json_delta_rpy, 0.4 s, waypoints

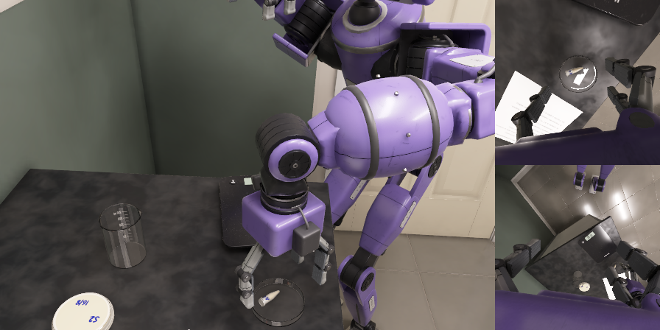R 410 -49 1318, 0 0 -100, 0 100 0, 128. L 659 299 1019, 0 0 -100, -99 10 0, 107. Camera 1000 628 1568, -53 -63 -57, -76 65 0

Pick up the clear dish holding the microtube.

{"right": {"position": {"x": 0.1, "y": 0.3, "z": -0.1}}, "left": {"position": {"x": 0.1, "y": -1.2, "z": -39.2}, "rotation": {"roll": -0.4, "pitch": 0.3, "yaw": 0.0}}}
